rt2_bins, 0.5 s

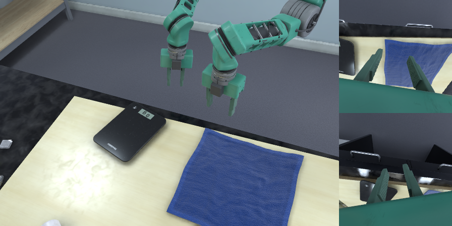R 348 -112 244, 17 -1 -99, -53 84 -10, 36. L 446 121 330, 0 -1 -100, 3 100 -1, 64. Base. Camera 1013 358 993, -53 -41 -74, -55 84 -7

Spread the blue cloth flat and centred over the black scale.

0 166 209 140 131 146 108 166 119 213 98 128 128 125 154 128 128 128
